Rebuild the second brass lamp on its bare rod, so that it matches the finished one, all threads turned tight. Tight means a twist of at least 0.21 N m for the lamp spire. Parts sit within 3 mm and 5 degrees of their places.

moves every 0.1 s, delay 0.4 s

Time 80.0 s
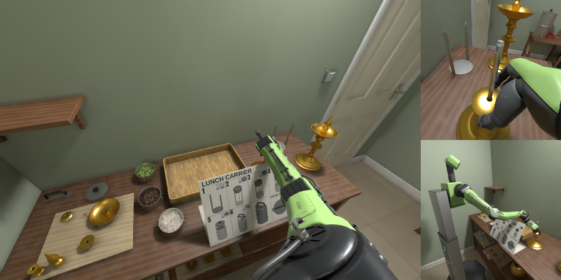C539 R579664416490590542598500522038t515510625i515582625m507545563r490543556e563609317 E467540

Rt500498500i500501500
Rt500497500i500502500
Rt500497500i500503500
Rt500493500i500507500m500499503r500499502
Rt500493500i500509500m500499506r500498506
Rt500495500i501505500r500497507
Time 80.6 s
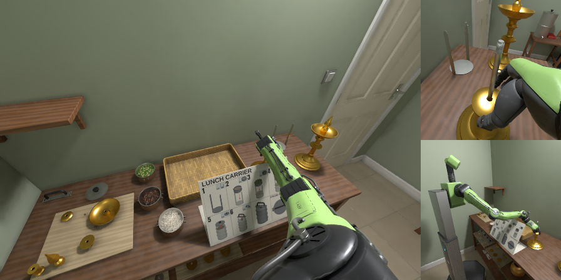C539 R579664416490590542598500522042t515507625i514585626m507545563r490543556e563609317 E467540

Rt500499500m500500506r500498507
Rm500500506
Rr500500503
hold
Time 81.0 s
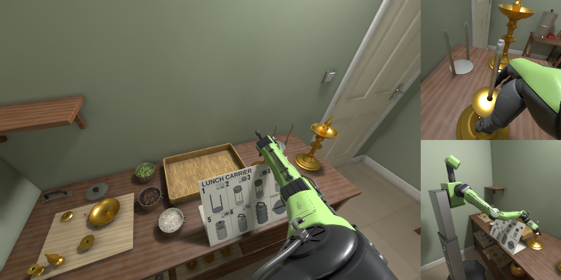C539 R579664416490590542598500522053t515501625i515593626m507544568r490541561e563609317 E467540

hold
hold
hold
hold
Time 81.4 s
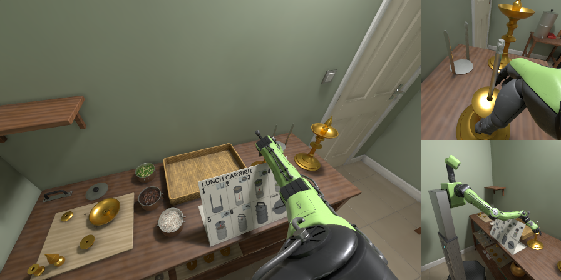C539 R579664416490590542598500522052t515501625i515593626m507544574r490540566e563609317 E467540

R501500500
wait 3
R501495495500504500500t500507500i500494500
R501490490500507500500t500511500i500490500
R501485487500510500500t500511500i500490500
R498482486499512500500t500510500i500490500
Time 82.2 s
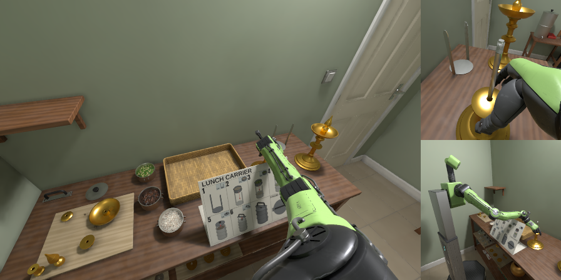C539 R579664416490590542598500522052t515501625i515593626m507544574r490540566e563609317 E467540

R488480484498510500500t500503500i500497500
R475479484497506500500t501513498i501487498m500500498r500500498
R461483488496497501500t500502500i500498500m500500501r500500501
R452487492496489501500t500506499i500492499m499500500r501500500
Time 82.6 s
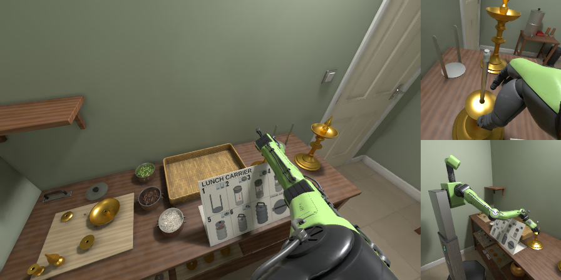C539 R580659412495590543599500510037t515511625i515583626m507544574r490540566e565609315 E467540

R448490494497484501500t499496501i499504501m500500501r500500501
R449491496498482501500i499503500
R450493497498481501500
R451494498499481501500
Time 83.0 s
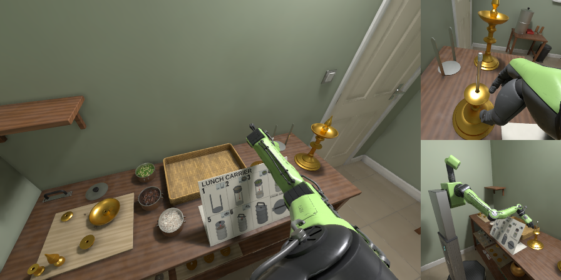C539 R565651406495592538599502510025t515519624i516575625m506544574r490540566e564612314 E467540

R452494498499481501500
R453495498500481501500
R453495497500481501500
R453494497500482501500
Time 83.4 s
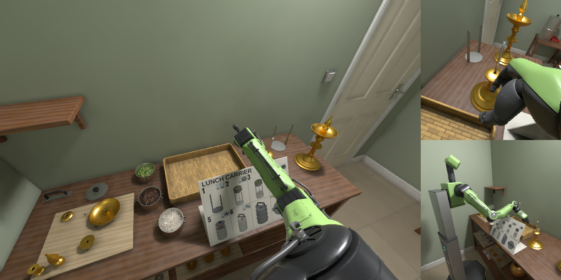C539 R543647404483593533593503537029t515517625i515577625m507544574r490540566e559616312 E467540

R451494497501482501500
R450494496501481501500
R449494494501481501500
R448494494501481501500
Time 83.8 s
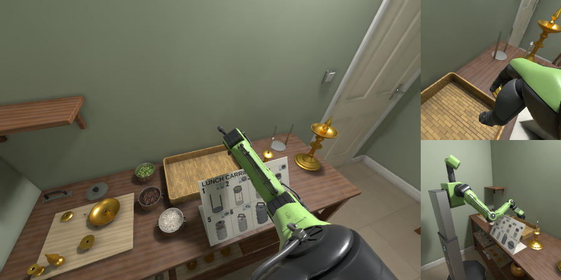C539 R523645402474593526579505561029t515516625i515577625m507544574r490540566e551620311 E467540

R447494493500481501500
R446493493500482501500
R446493492501482501500
R446493491501482501500
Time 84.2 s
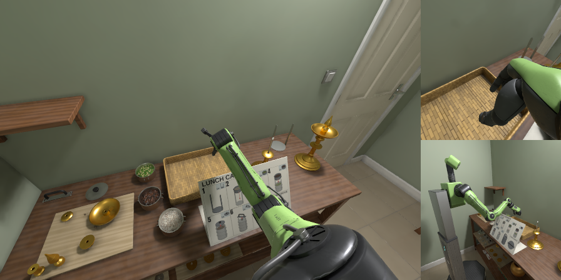C539 R501642400467592519558504581029t515516625i515578625m507544574r490540566e540623310 E467540

R446493490500483501500
R446493490500483500500
R446493490501483500500
R446493489501484501500
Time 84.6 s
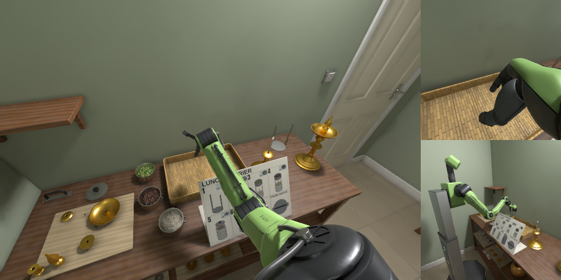C539 R478639396462592510534504594029t515516625i515578625m507544574r490540566e525624310 E467540

R446492488500484500500
R447491487500484500500
R447491486501484500500
R448492486501485500500
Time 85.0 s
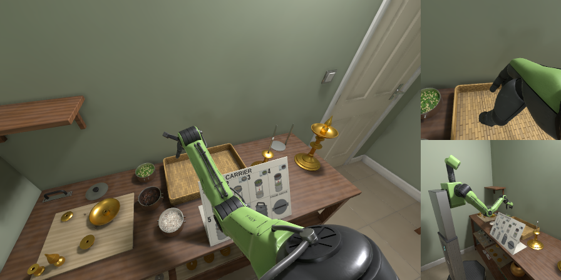C539 R458636392461592502513503599029t515516625i515578625m507544574r490540566e513622309 E467540

R449491486502485500500
R453491486502486500500
R464493488502489500500
R476495492501493500500
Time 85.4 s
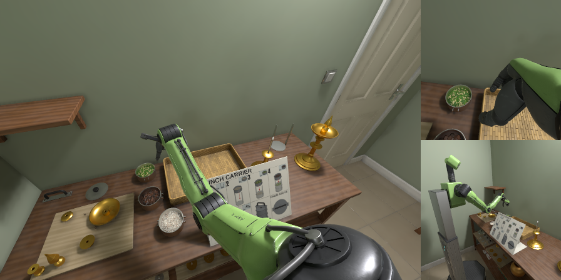C539 R433632385462592492486502599029t515516625i515578625m507544574r490540566e495615309 E467540

R489498496501497500500
R496499498
R500501499500500500500
R500500499
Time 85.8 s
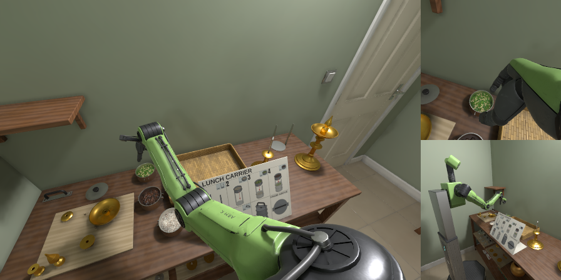C539 R418630381464593489471500596029t515516625i515578625m507544574r490540566e487610308 E467540

hold
B500500506
R500500500 B500500518
B500500533
R498500499500500500500 B500500545
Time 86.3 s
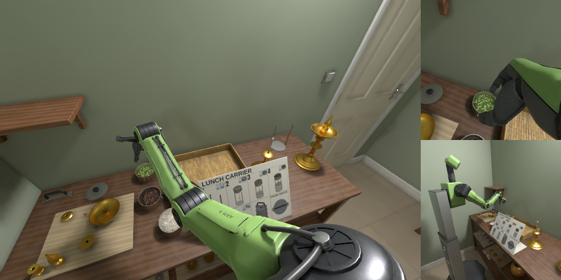C539 R416629380464593489469500595029t515516625i515578625m507544574r490540566e485609308 E467540

R497500499 B500500555
B500500564
B500500571
R500500500 B500500575
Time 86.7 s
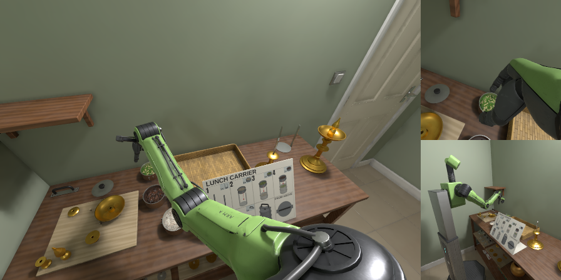C539 R416629380464593489469500595029t515516625i515578625m507544574r490540566e483609307 E467540

B500500576
B500500575
B500500572
B500500566
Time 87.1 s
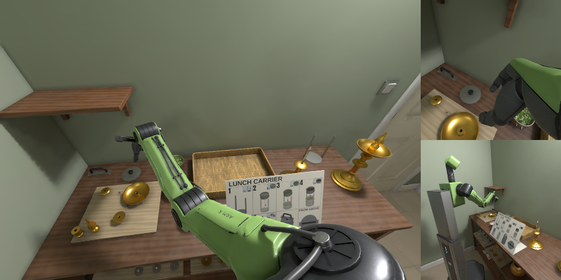C539 R416629380464593488469500595029t515516625i515578625m507544574r490540566e485609308 E467540

B500500558
B500500549
B500500538
R501500500 B500500524
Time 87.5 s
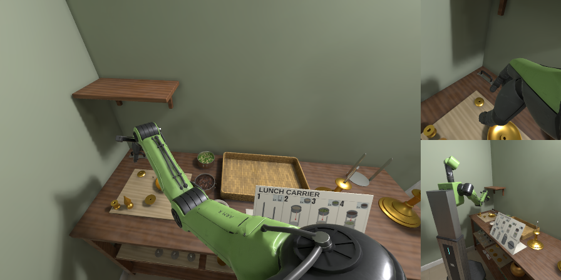C539 R416629380464593488469500595029t515516625i515578625m507544574r490540566e483609307 E467540

B500500511
R502500500
hold
hold
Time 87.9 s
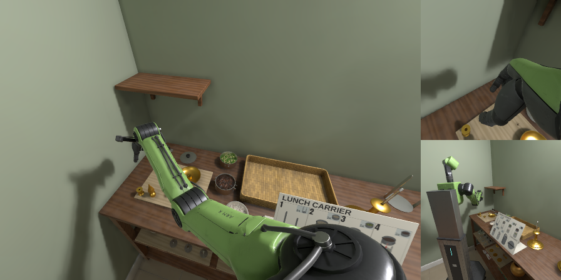C539 R416629380464593489469500595029t515516625i515578625m507544574r490540566e485609308 E467540

hold
hold
R500502500
R501508500e500508500
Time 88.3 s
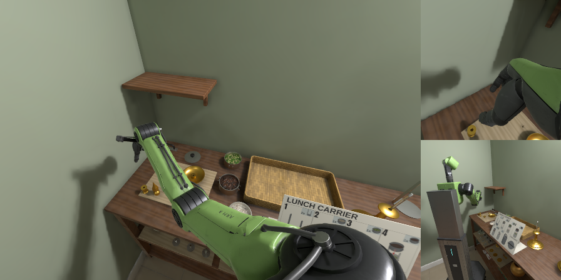C539 R416629380464593489469500595029t515516625i515578625m507544574r490540566e485609308 E467540

R501514500e500515500
R500520500e500520500
R499523501e500521500
R499526500e500522499
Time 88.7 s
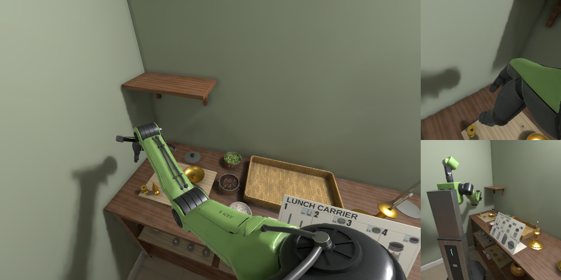C539 R416630380464593489469500595029t515516625i515578625m507544574r490540566e485610308 E467540

R500523500e500521500
R500520500e500521500
R500521500e500521500
R500520500e500521500
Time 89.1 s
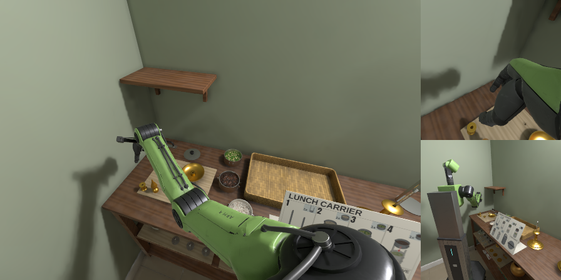C539 R416631380464593489469500595029t515516625i515578625m507544574r490540566e486609308 E467540

R500520499e500521500
R500520500e500521500
R500521500e500521500
R500520500e500521500
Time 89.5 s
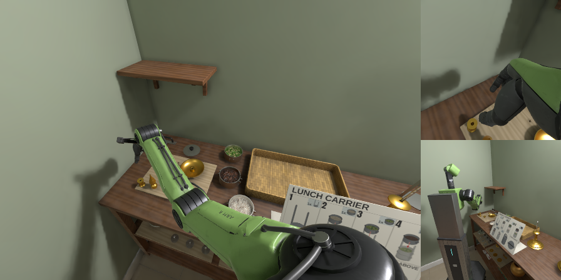C539 R416631380464593489469500595029t515516625i515578625m507544574r490540566e486610307 E467540

R500521500e500521500
R500521500e500521500
R500521500e500521500
R500518500e500520501
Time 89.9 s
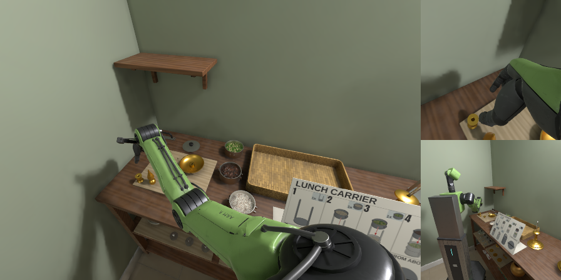C539 R416631380464593489469500595029t515516625i515578625m507544574r490540566e486609307 E467540

R500513500e499517501
Re499510501
R500501500
hold
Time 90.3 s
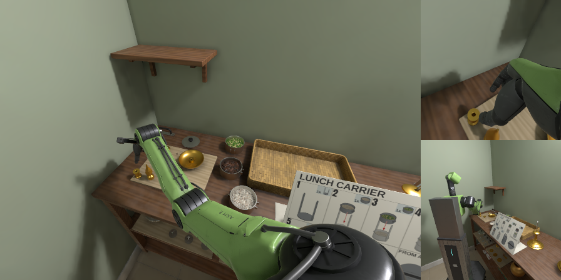C539 R416631380464593489469500595029t515516625i515578625m507544574r490540566e486610307 E467540

hold
hold
R497510499
R494519498500499500500
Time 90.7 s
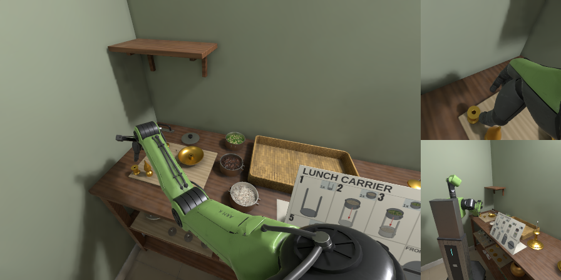C539 R416629380464593489469500595029t515516625i515578625m507544574r490540566e485609308 E467540

R491527497500498500500
R489530497500498500500
R491529497500498500500
R493523498
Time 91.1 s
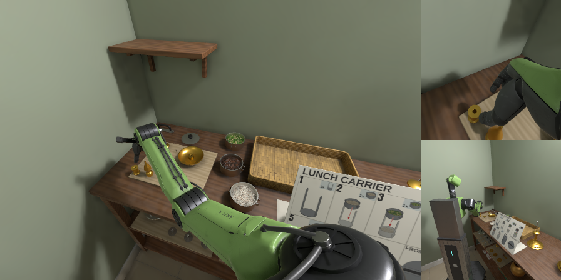C539 R415633380464593488469500595029t515516625i515578625m507544574r490540566e485609307 E467540

R495517498
R496512499
R498507499
hold
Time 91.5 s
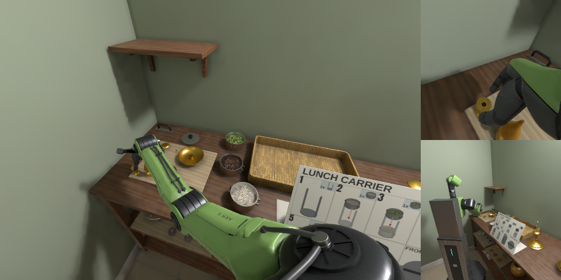C539 R411645378465593487466500594029t515516625i515578625m507544574r490540566e484610306 E467540

hold
hold
hold
hold
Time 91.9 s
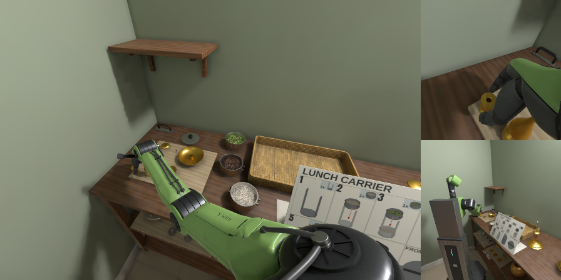C539 R410648378465593487466500594029t515516625i515578625m507544574r490540566e484610306 E467540

R499500501
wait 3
Rt500507500i500495500
hold
Ri500495500
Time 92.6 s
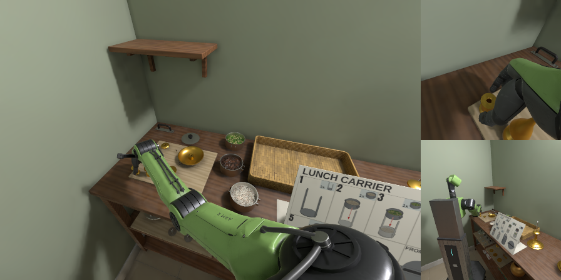C539 R410648378465593487466500594029t515516625i515578625m507544574r490540566e484609306 E467540

Rt500506500i500495500
Rt500505500i500495500
Rt500505500i500494500
Rt500499500i500494500
Rt500505499i500496499
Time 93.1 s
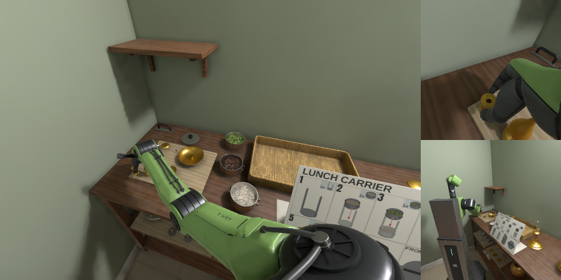C539 R410648378465593487466500594020t515523625i515573625m507544574r490540566e484609306 E467540

Rt501513496i502489497m500500498r500500498
Rt502522494i503483495m500500497r500500497
R500496499500499500500t502522493i503481494m500500497
R500488500i503480494m500500497r500500497
R500480501t502519494m500500497r500500497
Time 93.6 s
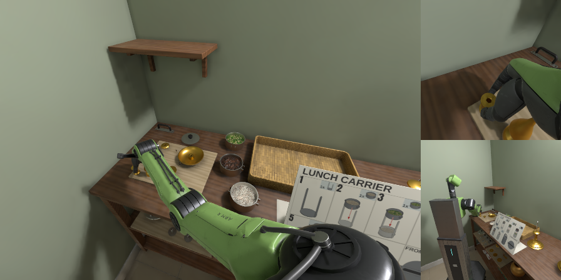C539 R410648378465593487466500594016t515525625i515568626m507544574r490540566e484609306 E467540

R502473502m500500497
R508467507500502500500m500500497r500501497
R518463514500505500500
R527463519500508500500m500500497r500501497
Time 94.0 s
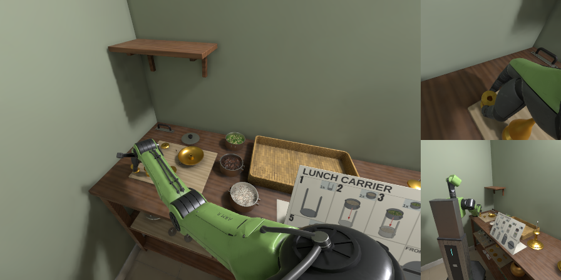C539 R410647378465593487465500594010t515530624i515566625m507544570r490540563e484609306 E467540

R533465521500509500500
R537468522500510500500m500500497r500501498
R539471521500511500500
R541472521500512500500
